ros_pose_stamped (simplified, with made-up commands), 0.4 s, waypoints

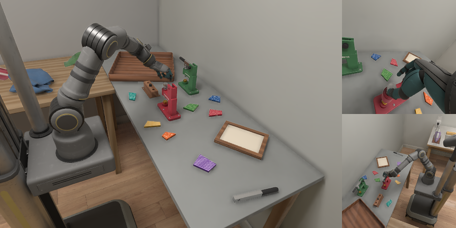R 522 220 980, 34 25 -91, 62 -79 1, 25, tips 13 13 104, 13 65 105, 5 36 61. Base. Camera 106 -688 1473, 36 73 -58, 90 -43 3
pose: {position: {x: 0.5219, y: 0.2200, z: 0.9796}, orientation: {x: -0.923, y: -0.320, z: -0.205, w: 0.064}}
gripper: {position: 0.0250}
thumb: {thumb_x: 0.0129, thumb_y: 0.0131, thumb_z: 0.1042}
index: {index_x: 0.0131, index_y: 0.0652, index_z: 0.1054}
middle: {middle_x: 0.0053, middle_y: 0.0362, middle_z: 0.0614}
base: {forward: 0.0000, left: 0.0000, turn_left: 0.000}

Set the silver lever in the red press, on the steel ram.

pose: {position: {x: 0.5220, y: 0.2198, z: 0.9872}, orientation: {x: -0.923, y: -0.320, z: -0.205, w: 0.063}}
gripper: {position: 0.0251}
thumb: {thumb_x: 0.0129, thumb_y: 0.0129, thumb_z: 0.1042}
index: {index_x: 0.0132, index_y: 0.0646, index_z: 0.1053}
middle: {middle_x: 0.0053, middle_y: 0.0361, middle_z: 0.0619}
base: {forward: -0.0001, left: -0.0001, turn_left: 0.000}
